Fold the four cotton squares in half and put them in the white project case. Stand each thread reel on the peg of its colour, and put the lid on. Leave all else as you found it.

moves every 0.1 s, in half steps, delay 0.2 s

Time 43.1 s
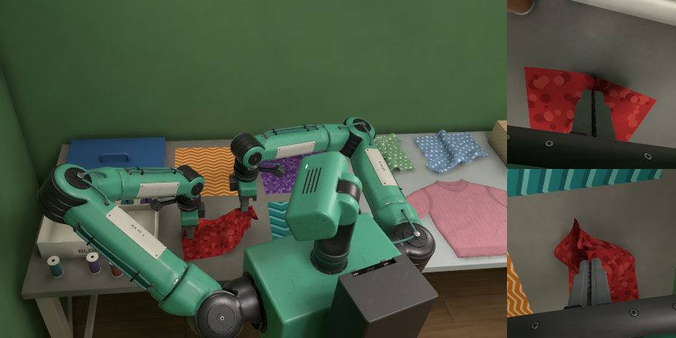C541 R507758499500600500515500401002e588720540 L467781491500600499485501599002e415681429

R506496499 L494458499
R508496499 L494460499
R508494499 L491460497
R506492499e506486499 L491460497
R506490497e510474498 L493458497
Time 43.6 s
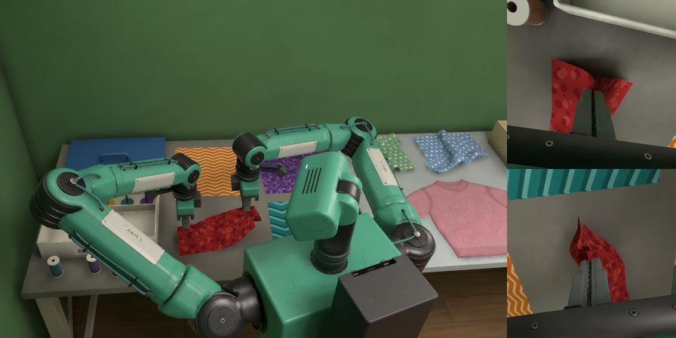C541 R509757498500600500515500401002e589720540 L465771491500600499485501599002e414678423

R506482497e508470497 L495456497
R504474497e505468495 L497454496
R502470498e501470494 L498452498
R500466498e499480496 L498450498
R500464498 L500450498
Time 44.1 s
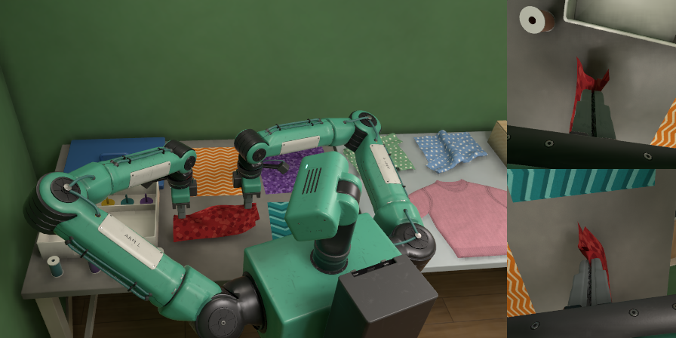C541 R509753498500600500515500401002e591713539 L462759490500600499485501599002e414676416

R501464496 L499450496
R502468498e501476494 L499454496
R502472498e505470493 L500462498
R502480498e505472493 L500474498
R502488500e505476493 L500484498
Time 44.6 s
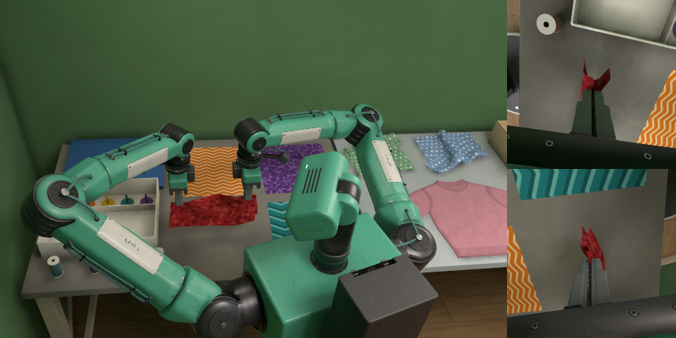C541 R509744497500600500515500401002e591707537 L461746490500600499485501599002e415672412

R502492500 L502492500
hold
hold
hold
hold
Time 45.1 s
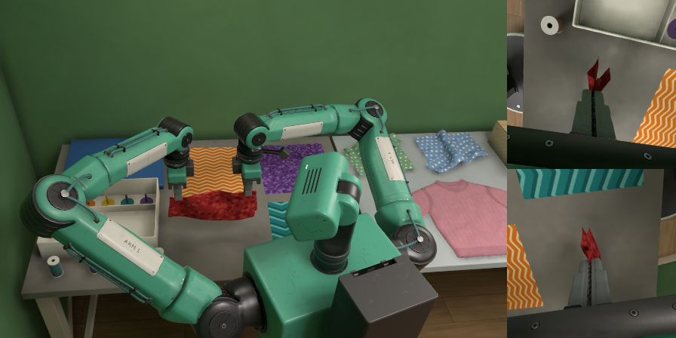C541 R509741497500600500515500401002e592701536 L461742490500600499485501599002e415671411

hold
hold
hold
hold
hold
